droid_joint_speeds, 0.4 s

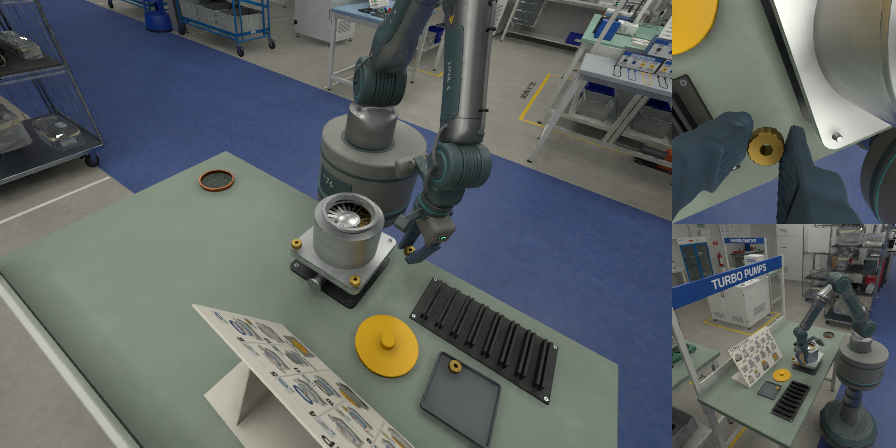R joints -58 30 118 -2 43 -95, 266 360 140, -7 -17 -98, -42 -89 18, 24. Torso joints 241. Base. Camera 740 572 647, -53 -49 -69, -74 66 10

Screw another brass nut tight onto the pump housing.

[0.01, -0.32, 0.57, -0.11, -0.34, -0.47, 1.00, 0.000, 0.000, 0.000, 0.000]
